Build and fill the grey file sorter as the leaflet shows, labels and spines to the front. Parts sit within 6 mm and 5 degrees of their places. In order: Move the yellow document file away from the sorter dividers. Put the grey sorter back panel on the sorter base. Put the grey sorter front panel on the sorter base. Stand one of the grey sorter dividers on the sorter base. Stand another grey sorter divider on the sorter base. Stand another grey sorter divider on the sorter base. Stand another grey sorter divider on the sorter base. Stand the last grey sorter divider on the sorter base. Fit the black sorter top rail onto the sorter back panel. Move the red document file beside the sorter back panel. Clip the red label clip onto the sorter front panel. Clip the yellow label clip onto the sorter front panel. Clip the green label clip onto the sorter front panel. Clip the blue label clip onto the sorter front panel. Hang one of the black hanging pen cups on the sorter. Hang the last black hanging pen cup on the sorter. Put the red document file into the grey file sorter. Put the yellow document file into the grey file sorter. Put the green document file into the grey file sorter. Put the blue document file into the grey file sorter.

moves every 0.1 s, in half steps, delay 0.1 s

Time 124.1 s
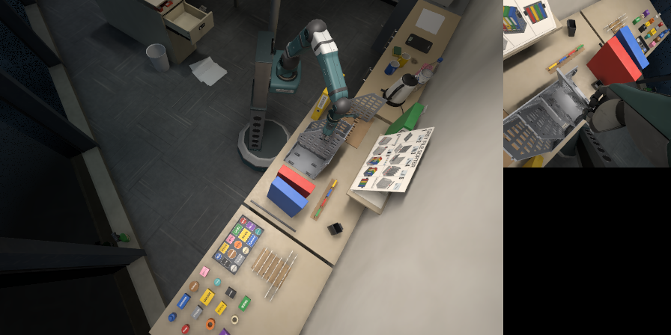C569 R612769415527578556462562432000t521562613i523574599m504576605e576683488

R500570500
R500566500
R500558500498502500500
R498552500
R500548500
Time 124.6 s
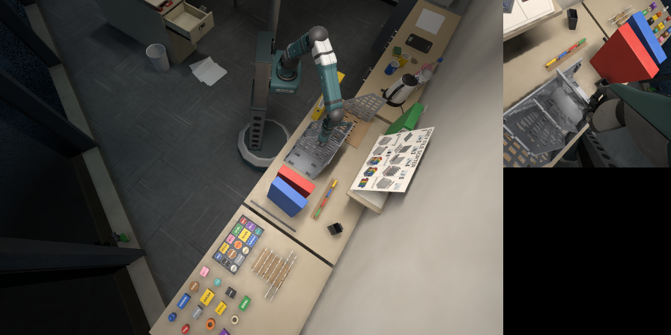C569 R611787415528578555461562432000t521562613i523574599m504576605e578687483

R500548502
R500550500
R500552500
R500544500
R500530500
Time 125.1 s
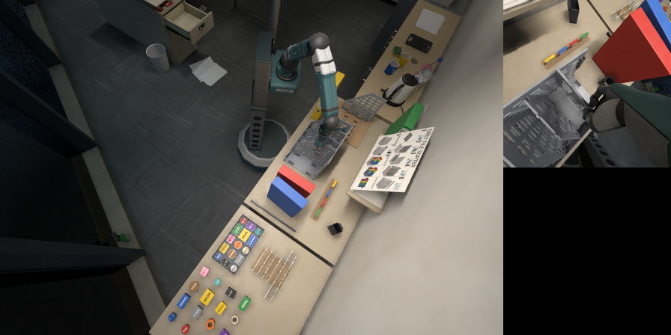C569 R611801415528578555461562432000t521562613i523574599m504576605e580691477

R500514500
R498504502
hold
R500498500
hold
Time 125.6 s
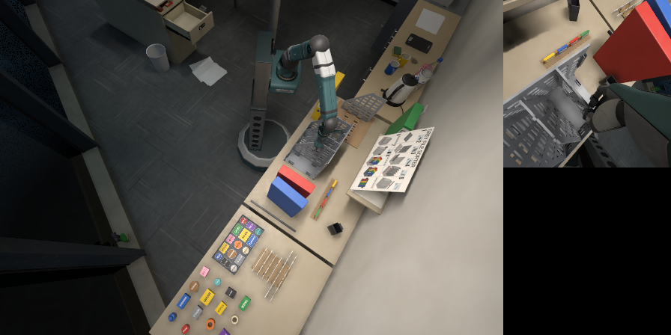C569 R611803415528579555461562432000t521562613i523574599m504576605e581692476

hold
R500506500500498500500
R500514500500496500500
R500518500
R500516500500498500500
R500510502
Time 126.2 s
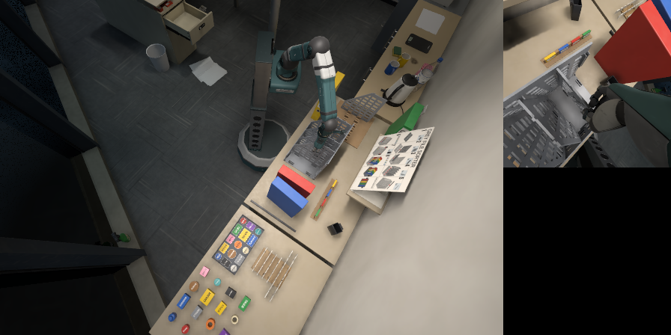C569 R611806415527579556462562431000t521562613i523574599m504576605e581693474

hold
Rt500508494
hold
Rt499508494
R498506500
R498512500
R498516502
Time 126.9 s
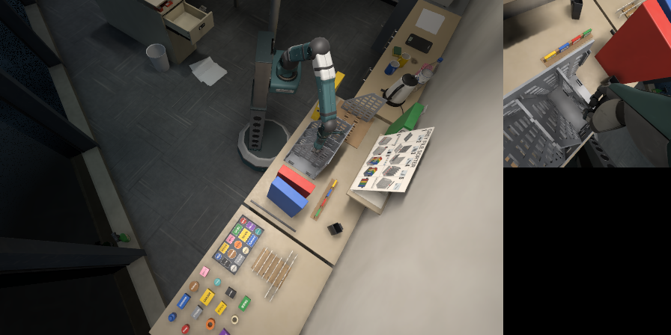C569 R611808415527579556463562431000t521562613i523575599m504576605e581694474

R498514502500502500500
hold
R500502500
hold
hold
Rt498490506i500499500m500499500
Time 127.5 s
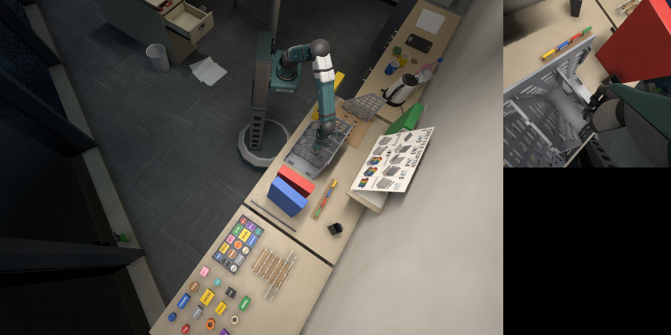C569 R611810416527579556462562431000t521562613i523574599m504576605e582695472

Ri500499500m500499500
Rt498490506i500501500m500501500
Rt498489505i500501500m500501500
Rt498491504
hold
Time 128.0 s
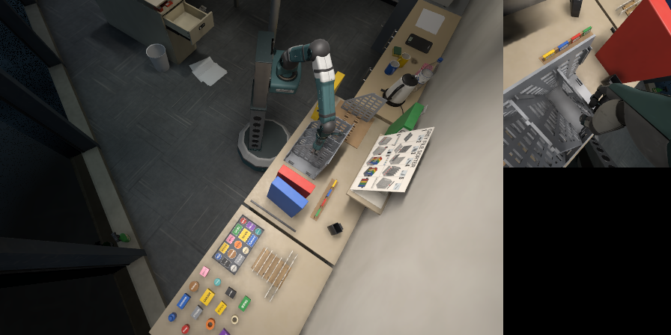C569 R611810416527579556462562431011t518549620i523575599m504576605e582695472

Rt499497501
hold
hold
R496490497
R495478493
R497452493500502500500
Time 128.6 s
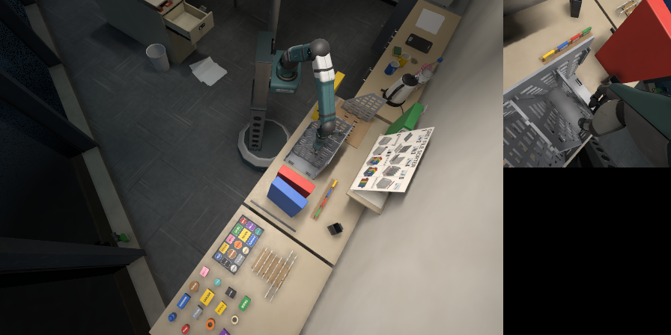C569 R610809415527579556462562431016t517545622i523575599m504576605e581694473

R504432503t500501500
R524436523
R547452545
R566472561500498500500
R574486571
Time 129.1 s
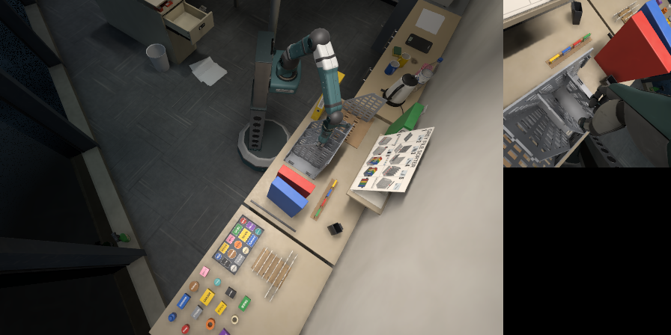C569 R617795421528579555462561431015t517546622i523575599m504576605e581688481

R578496575500498500500
R580498576500496500500
R580500574500496500500
R578502573500496500500
R578502573500496500500
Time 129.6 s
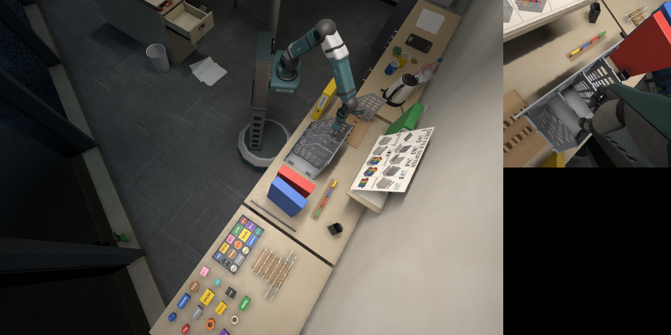C569 R636794439526579555463561430015t517546622i523575599m504576605e587685491

R578502573500496500500
R578502573500496500500
R580502574500496500500
R580504574500496500500
R578504573
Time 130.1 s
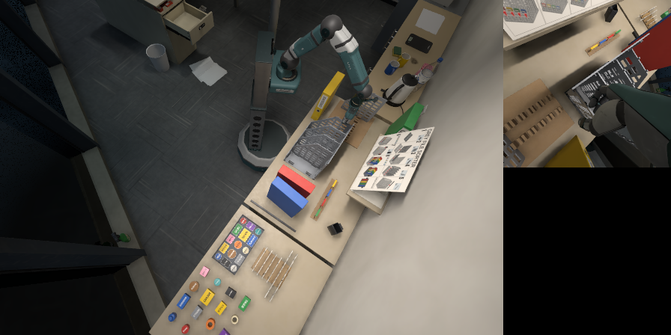C569 R657795459524579556466561428015t517546622i523575599m504576605e596685498

R578502573498498500500
R578502573
R580502574
R580502574498502500500
R578502573498504498500
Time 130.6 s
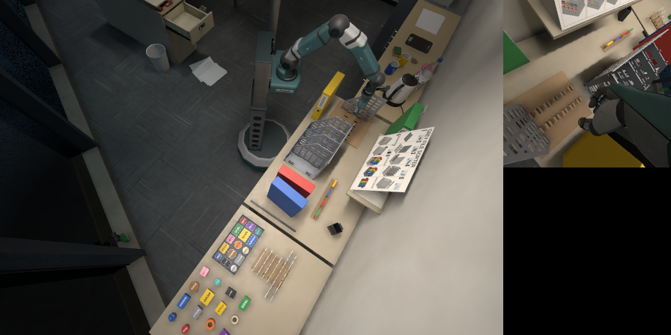C569 R681796481523580556467560427015t517546622i523575599m504576605e606688505

R578500573498504498500
R578500573500506500500
R578498573500508500500
R580498574498510498500
R576498571499512496500
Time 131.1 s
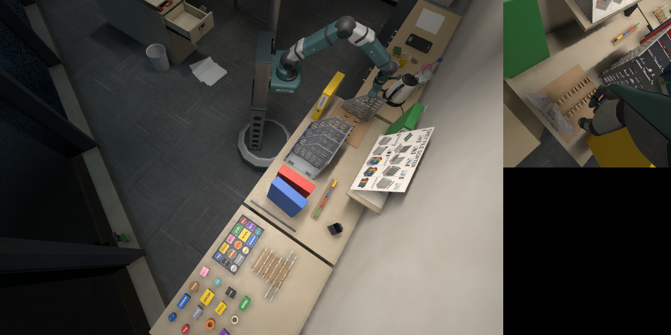C569 R702796500526580554463560429015t517546622i523575599m504576605e618695512

R559500556498510498500
R538502535500506498500
R518500515500504498500
hold
hold
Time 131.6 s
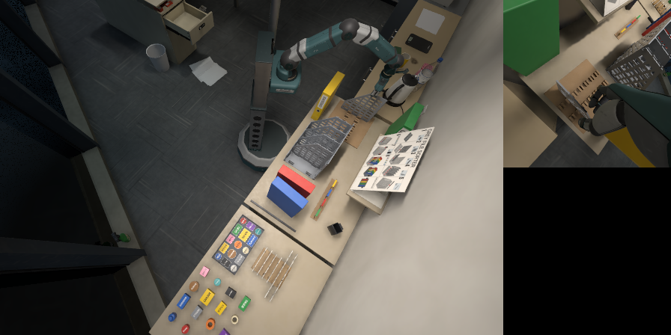C569 R714796511530580552459560431015t517546622i523575599m504576605e626701517

hold
R497512504500498500500
R497522508
R497532506
R498536502
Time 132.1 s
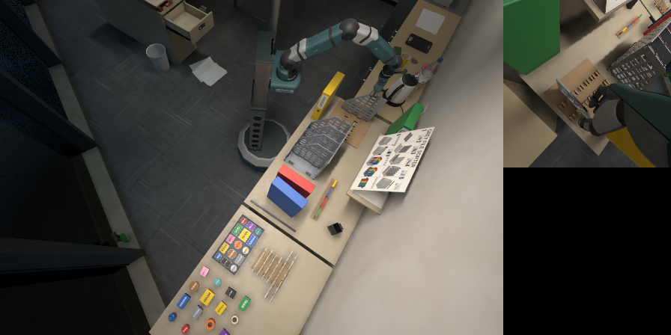C569 R713798512530580552460560431015t517546622i523575599m504576605e626702517

R498538500
R500536500
R502534500
R500532502
R500522502
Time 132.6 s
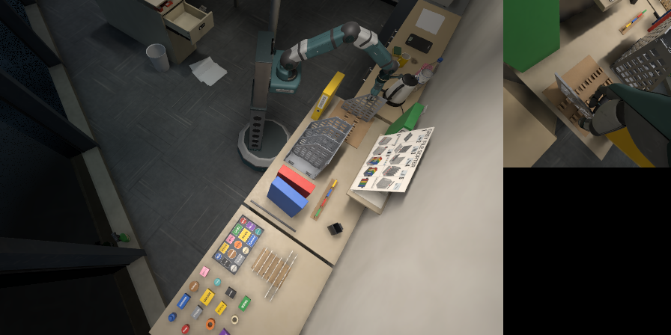C569 R713809512530580552460560431015t517546622i523575599m504576605e629705517

R502510502
hold
R500502500
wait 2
Rt502510496
Rt502511495
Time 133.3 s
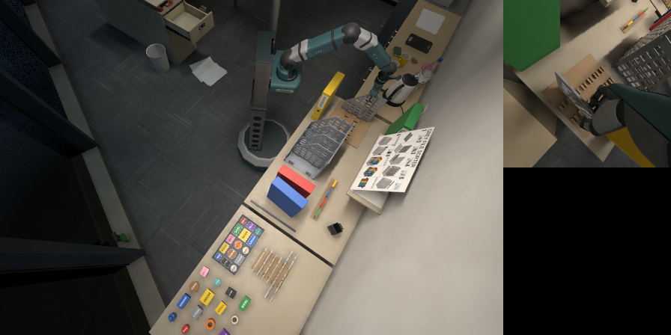C569 R713811512530580552460560431015t517546622i523575599m504576605e630707517

Rt502511495
Rt502510494
Rt502509494
Rt502507495
Rt501507495
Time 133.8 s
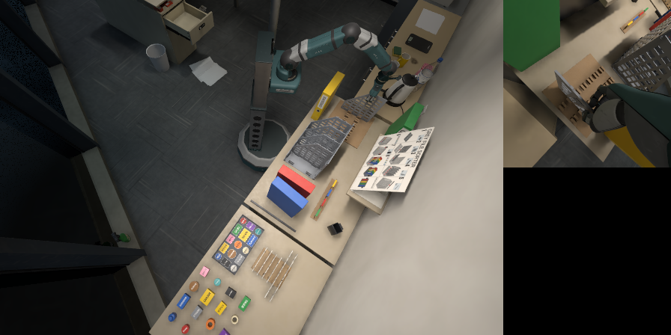C569 R713811512530580552460560431000t520561615i523575599m504576605e630707517

Rt502509493
hold
Rt501509493
Rt501509493
hold
Ri500499500
R500496500
R500490500
R500482500
R500472500
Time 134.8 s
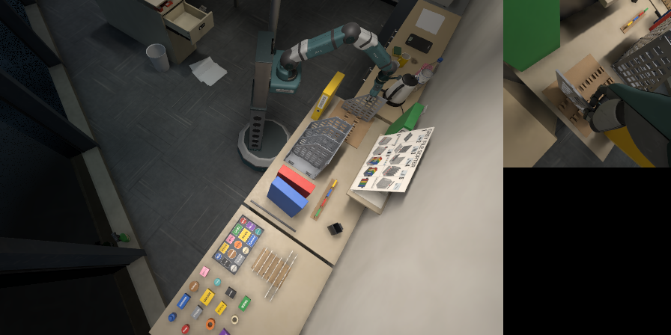C569 R713810512530580552460560431000t520563613i523576598m504578605e630706517

R500462500
R500452500
R500446500
R496442497500498500500
R471440482500490502500
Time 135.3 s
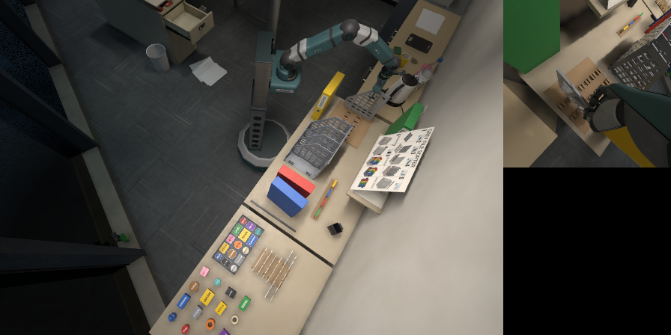C569 R713799512530580552460560431000t520563613i523576598m504578605e626702517

R445434468501482504500
R434428459502480502500
R435426457502480502500
R437426458500482500500
R439426458500484500500
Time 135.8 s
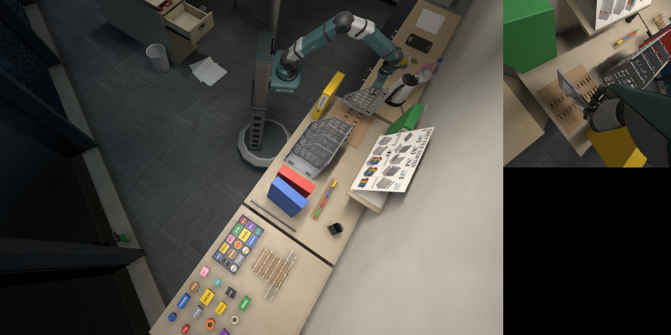C569 R700782505522580556469560426000t520563613i523576598m504578605e613691515

R437426456500484500500
R438428452500486500500
R438430450500490500500
R438432448500492500500
R437434446498492498500
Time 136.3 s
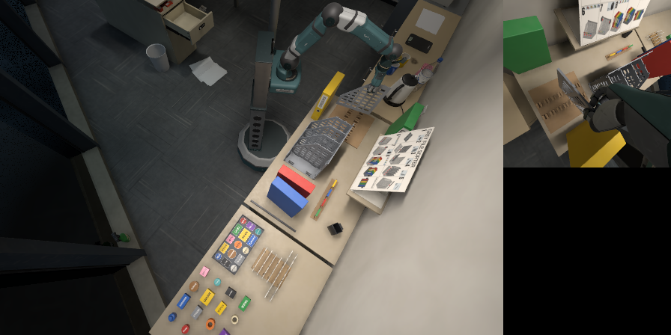C569 R685764494516580558479560423000t520563613i523576598m504578605e596681514

R436438441
R434442439
R434444437498498500500
R435448435498500498500
R433454433
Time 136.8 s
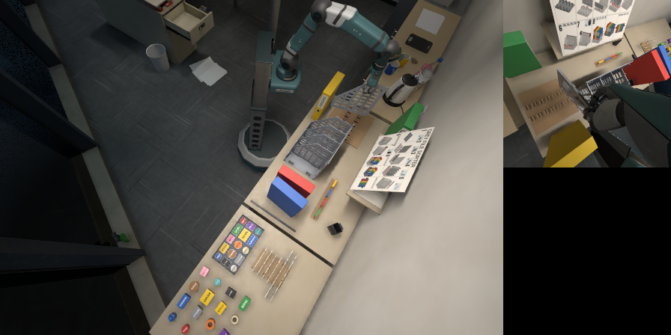C569 R667748479515580558483560422000t520563613i523576598m504578605e582677514

R432458429500504500500
R430462426500506500500
R431466424500508500500
R431470424498510500500
R429476424500510500500
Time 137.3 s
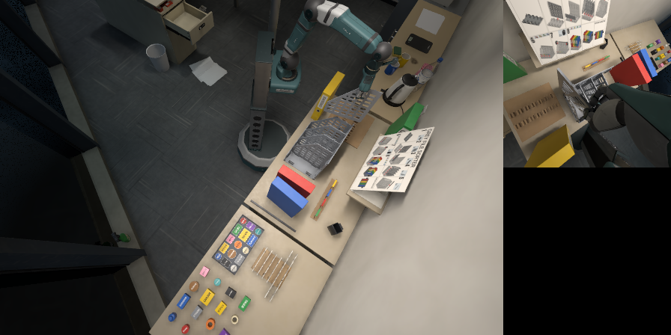C569 R647735458518581556480559422000t520563613i523576598m504578605e575675514

R429480422500510500500
R429484420500510500500
R430488418500512500500
R430494418500512500500
R430498416500512500500
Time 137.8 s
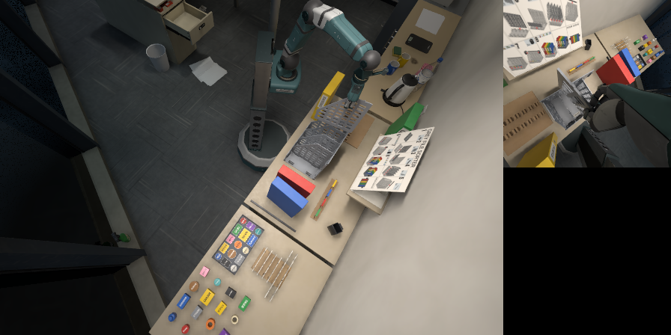C569 R629730438523581554472558424000t520563613i523576598m504578605e574676509

R430502416502510500500
R430506416502510500500
R430510416502510500500
R432514418502510500500
R439518424502510500500
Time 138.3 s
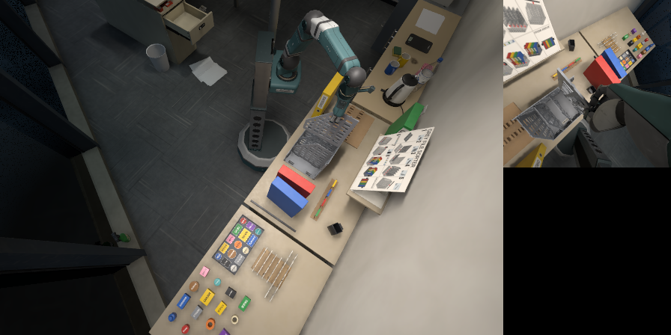C569 R610730416528581552464559428000t520563613i523576598m504578605e574680495

R445522433500508500500
R460528452500506500500
R475532469
R490530486
R497528495
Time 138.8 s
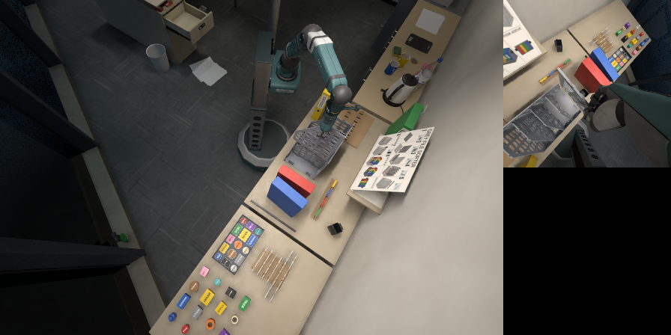C569 R597737401530580552460560431000t520564613i523576598m504578605e572685483

R500520500
R500512500
hold
hold
hold
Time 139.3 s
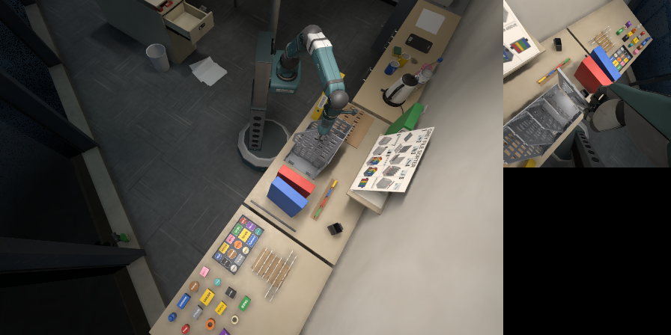C569 R597741400530580552460560431000t520564613i523576598m504578605e572686483

hold
R500500500502500500500
hold
R500498500502498500500
hold
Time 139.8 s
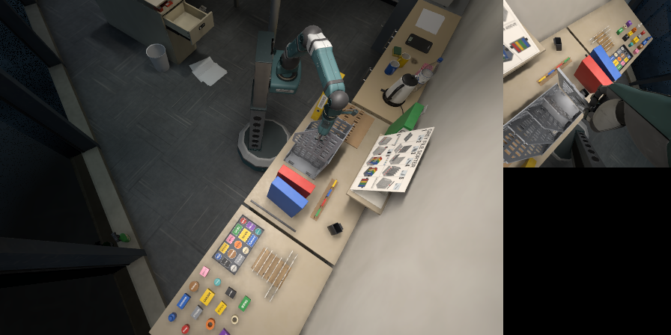C569 R597742400530580552460560431000t520563613i523576598m504578605e572686482

R500500500502498500500
R500500500502498500500
R500500500502498500500
hold
hold
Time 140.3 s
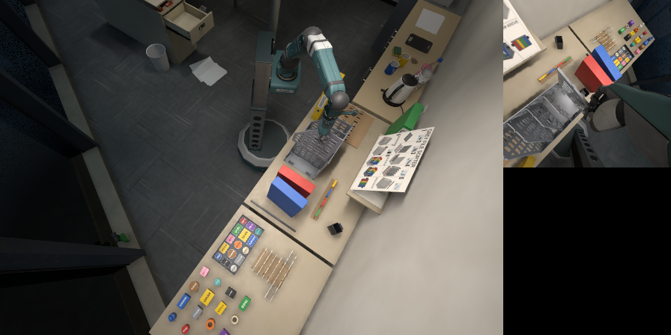C569 R597741400529579554461561432000t520563613i523576598m504578605e572687481

hold
R503500496
R507502495
R509504494
R510508492500498500500
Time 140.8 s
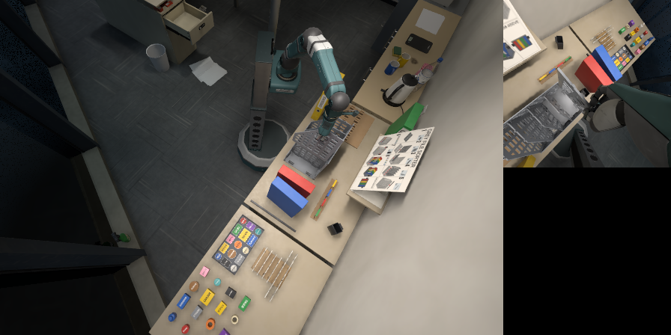C569 R597741400529579554461562432000t520563613i523576598m504578605e573687480

R508512491
R505518495
R502524498
R500526502
R500526502
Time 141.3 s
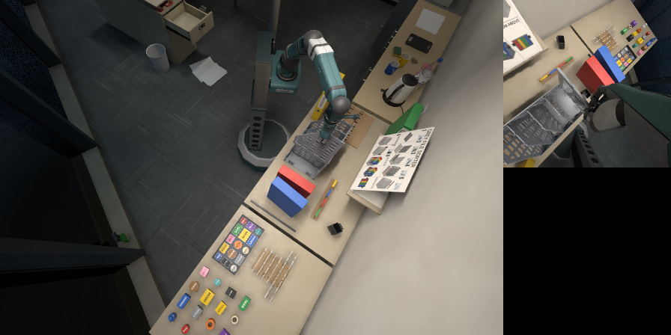C569 R599746398528579555461562431000t520564613i523576598m504578605e573688478

R500520500
R500516500
R498510500
R498506500
hold
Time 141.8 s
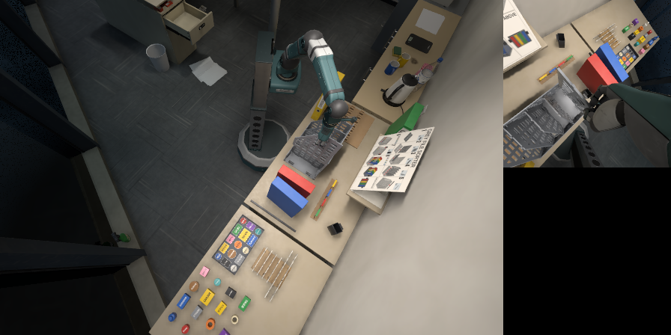C569 R599751398528579555461562431000t520563613i523576598m504578605e573688479

hold
hold
R500512500
R500528500
R502544500
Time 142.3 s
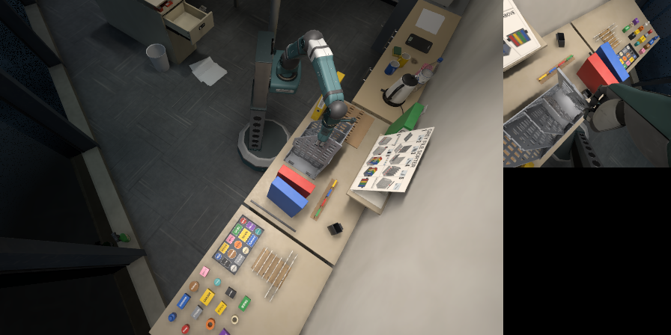C569 R599753398528579555461562431000t520563613i523576598m504578605e573689478

R502556502
R502564502500498500500
R500568502
R500570502500498500500
R501572504500498500500
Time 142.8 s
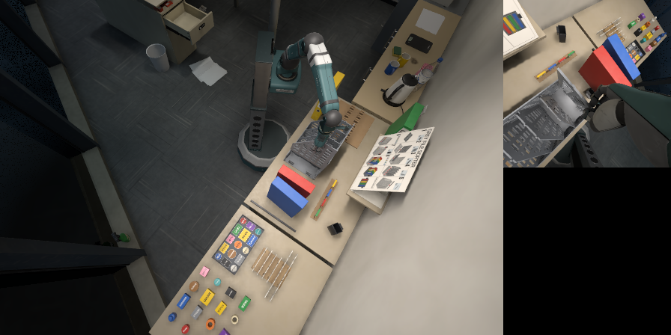C569 R599769399528578555462562431000t520563613i523576598m504578605e574690476

R501570504498498500500
R501568504498498500500
R500560502
R500550500
R498548502t501505496
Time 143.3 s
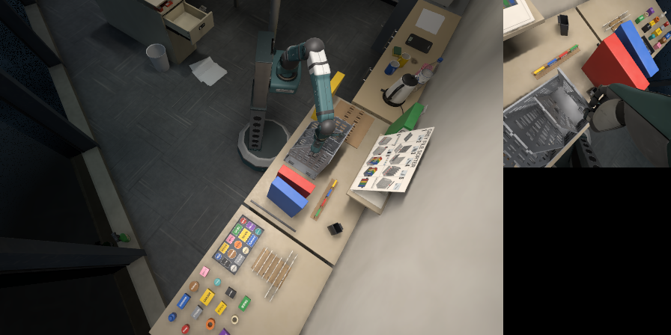C569 R599787400527579556463562430000t520564613i523576598m504578605e575693472

R500548502t502507495
R500550502t502508494
R500550500
R498542500t501509493
R498532500
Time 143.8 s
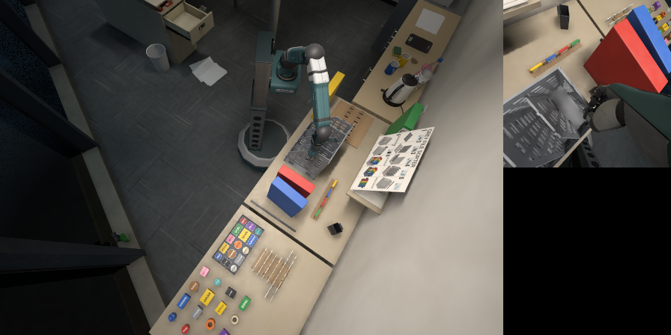C569 R599801400527579556463562430000t521563613i523576598m504577605e576697468

R500516500
hold
hold
hold
R500506502
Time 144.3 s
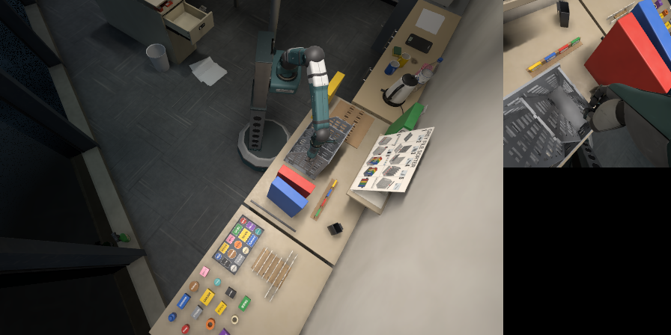C569 R599804400527579555463562430000t521564613i523576598m504577605e576699467

R500512502
R500516500
R500516500
R500510500
hold
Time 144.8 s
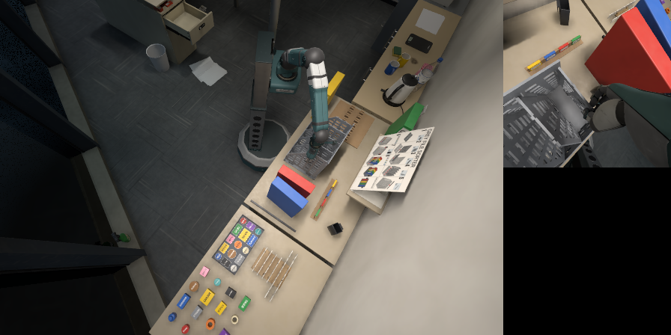C569 R599807400527579556463562430000t521564613i523576598m504577605e576700465

hold
R500506500500502500500
R498512500
R498514502
R498514502
hold
